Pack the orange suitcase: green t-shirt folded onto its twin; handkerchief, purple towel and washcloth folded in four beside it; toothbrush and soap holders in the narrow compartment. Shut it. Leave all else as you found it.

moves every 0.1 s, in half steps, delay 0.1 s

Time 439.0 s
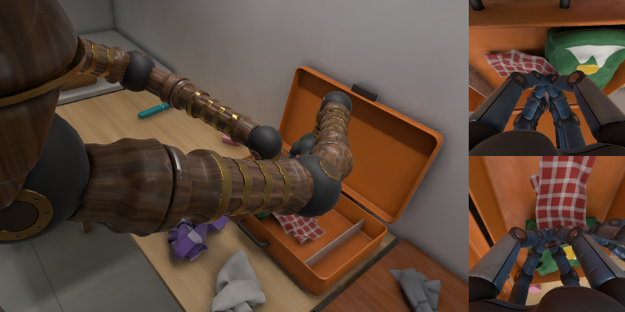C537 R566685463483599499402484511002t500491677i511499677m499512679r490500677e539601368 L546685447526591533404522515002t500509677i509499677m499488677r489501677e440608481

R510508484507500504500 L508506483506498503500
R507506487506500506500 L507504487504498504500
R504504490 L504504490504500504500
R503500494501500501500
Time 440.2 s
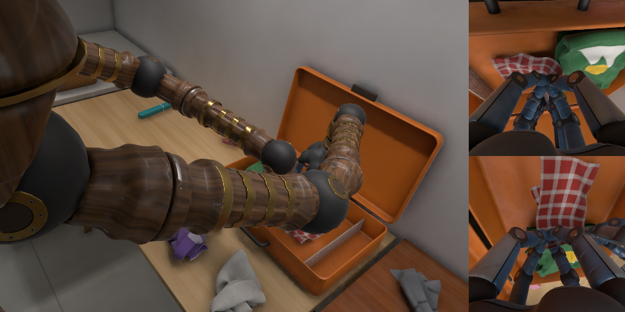C537 R570688459478597505403477510002t500491677i511499677m499512679r490500677e542604361 L550688443521590539402516514002t500509677i509499677m499488677r489501677e449608473

R511504480506500506500 L511504480506498506500e535490465
R513506479507500507500 L513506479506498506500e538488462
R514506480507500507500 L513506479508498506500
R516508479507500507500 L514508477508498506500
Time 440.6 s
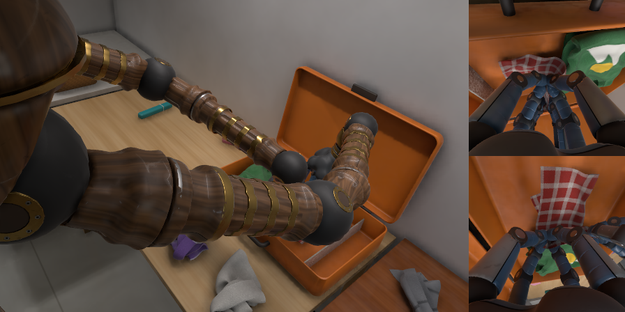C537 R573689455473596509405472510002t500491677i511499677m499512679r490500677e543606357 L553689439516588544402511514002t500509677i509499677m499488677r489501677e456606466

R516508479508500508500 L514508477510498507500
R513512479508502508500 L511512477510498507500
R514514480508502508500 L511514477508498506500
R513514482507500507500 L511516480508498506500
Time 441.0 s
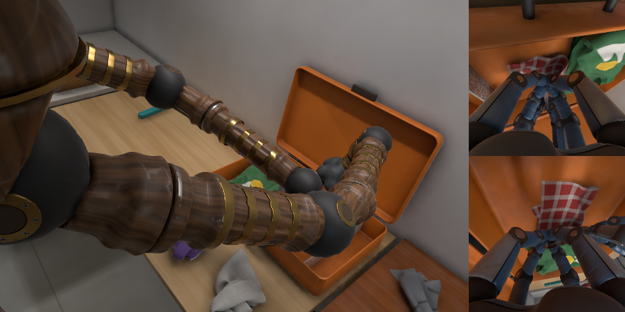C537 R577692450467593515407465508002t500491677i511499677m499512679r490500677e543608353 L557692434511586550401505513002t500509677i509499677m499488677r489501677e463605455

R508514483506500506500 L510516482508498506500
R510514484507502504500 L507516484507498504500
R508514486506502503500 L506514486506498503500
R506512489503500503500 L504514487
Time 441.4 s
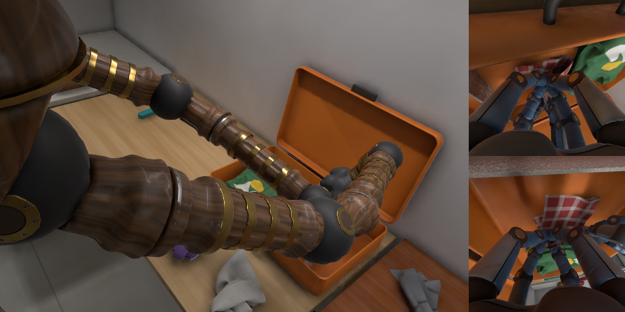C537 R580695447462590520408460507002t500491677i511499677m499512679r490500677e543610351 L560696431507583555401501511002t500509677i509499677m499488677r489501677e469605444

R503510492503500503500 L503512489501500501500
R503508494 L500510494501500501500
R500506494 L500506494501500501500
L499502496
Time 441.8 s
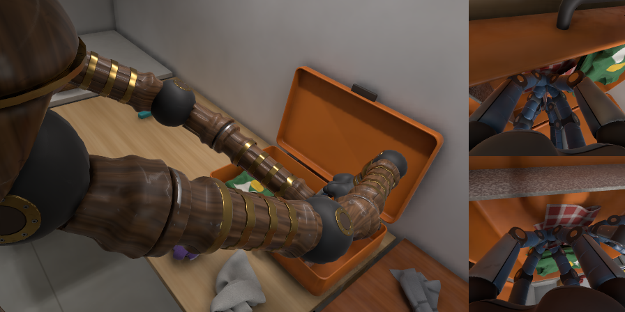C537 R581698445461589522409458506002t500491677i511499677m499512679r490500677e542611352 L561698429505582556401499511002t500509677i509499677m499488677r489501677e471606438

hold
hold
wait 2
R499496501t500517488i474501481m501469477r525500482 Lt500484489i475501482m501526482r527499481
Rt500508494i485501491m501481488r514500491 L493498499t500493495i487501491m501515491r515499490
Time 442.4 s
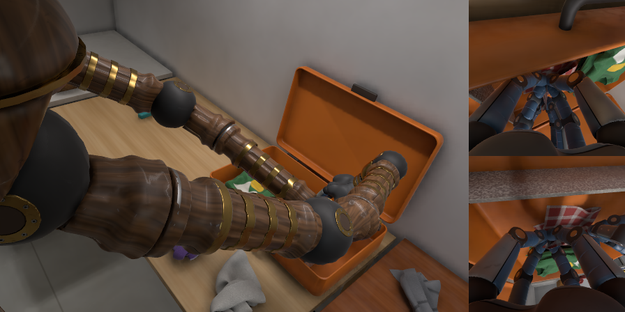C537 R581699445461589522409459506002t500491677i511499677m499512679r490500677e542611352 L561699429505582557401499511002t500509677i509499677m499488677r489501677e471606437

R499492501t500493500i504501499m501502497r495500500 L493496499t500508500i506501500m501497499r495499499
R499490501t500494501i505501501m501503499r494500502 L493494496t500507502i507501502m501496502r494499501
R499486501t500490502i511501502m501509499r488500502 L493488496t500512503i514501503m500489502r488498502
R496484501t500495502i509501503m501507501r493500502 L493482499t500506502i509500503m500492502r492499502
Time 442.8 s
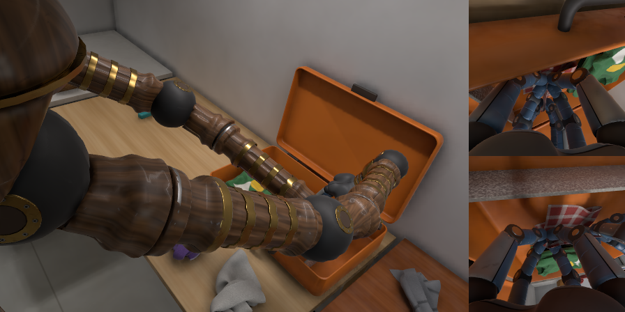C537 R582698445461589522409459506009t500486677i513499677m500514678r487500677e543610352 L561698428505582557401499511009t500515677i513500676m500486677r486500677e471606437

R499480501t500492501i510500502m500509501r491500501 L494480500499500499500t500508501i510500501m500490501r491500501
R501478499499500499500t500497500i503500501m500503501r497500501 L494478497t500502500i502500500m500498500r498500500
R503476497497500497500t500493500i506500500m500506500r493500500 L497478494499500499500t500506500i506500500m500494500r494500500e504488504
R503476494497500497500t500498500i501500499m500502500r498500500 L500480492497500497500t500502500i502500500m500498500r498500500e506486503
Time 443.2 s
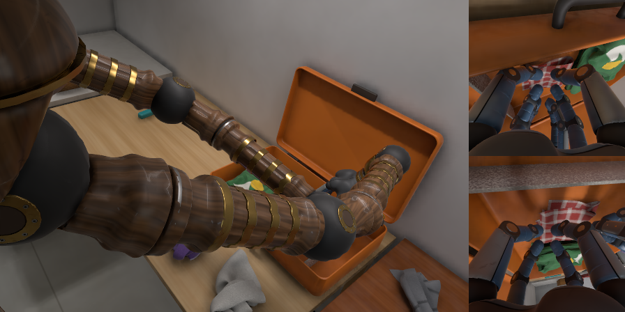C537 R583694446461590522409459507026t500477679i524500679m500523679r477500679e543609352 L560694428506583556401499511028t500524679i524500679m500476679r476500679e470605440

R504478490497500497500t500494500i506500499m500506500r494500500 L503480492496500499500t500506500i506500500m500494500r494500500
R506480489497498497500i504500500r495500500 L506478489
R506480492499498496500 L504480487496500499500
R506480492499500496500 L503482489496502499500
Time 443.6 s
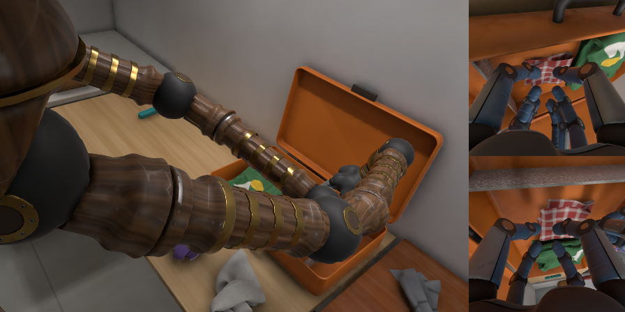C537 R585690444463591519408461507037t500472679i528500679m500528679r472500679e545608350 L561690426507584554401501511038t500529679i528500679m500471679r472500679e471603441

R503480492497500497500e507484499 L501480493496502499500
R501480493496500496500 L500478494494500497500
R501478496497500494500 L499478496494500497500
R499478499497500494500 L499478496496500499500
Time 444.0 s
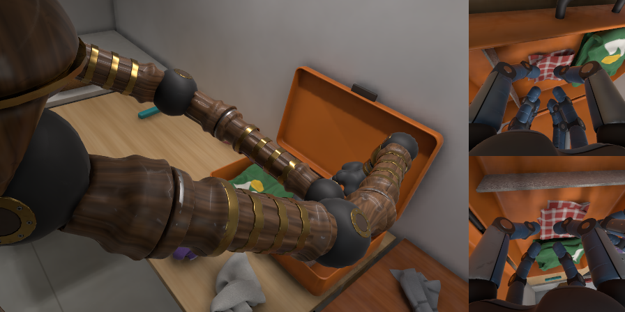C537 R587686442466593518407465508039t500470679i529500679m500529679r470500679e547606347 L562686423508586551401503512041t500530679i530500679m500470679r470500679e471602443

R499478499496500496500 L497480494496500499500
R500476497496500496500 L496478496494502497500
R499476499497500494500 L496478499494502497500
R497478497497500494500 L497476497494500497500
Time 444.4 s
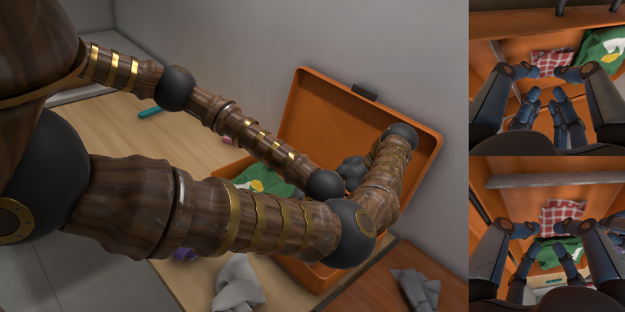C537 R587682442470594515405469509039t500470679i529500679m500529679r470500679e548605345 L562682422510587547401505513041t500530679i530500679m500470679r470500679e470601447

R497478497496500496500 L496476496493500499500
R497476497496500496500 L494478497493500499500
R497476500496498493500 L494478497494502497500e497490514
R497474500496498493500 L494476497493502496500
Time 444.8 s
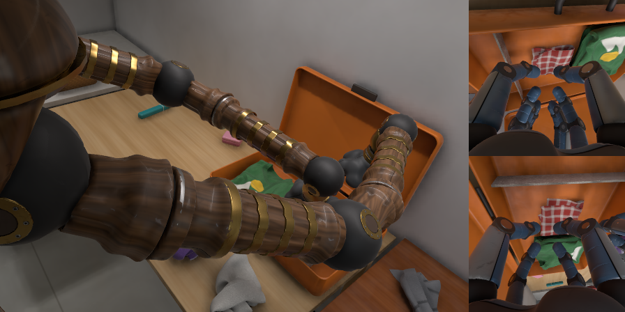C537 R588677441474596513404473510039t500470679i529500679m500529679r470500679e549603344 L562677421512590543401507513041t500530679i530500679m500470679r470500679e469600450

R496474499494500494500 L494474497493500496500
R494476497494500494500 L494476497492500497500
R496476499494500494500 L494476497492502497500
R496476499494500494500 L493478499494502497500
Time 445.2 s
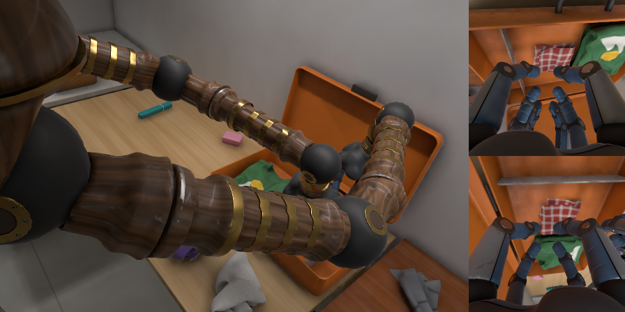C537 R588672441479597509403478510039t500470679i529500679m500529679r470500679e551601343 L562672420515591538401510513041t500530679i530500679m500470679r470500679e467598455

R497484500 L494486497496500499500
hold
hold
hold
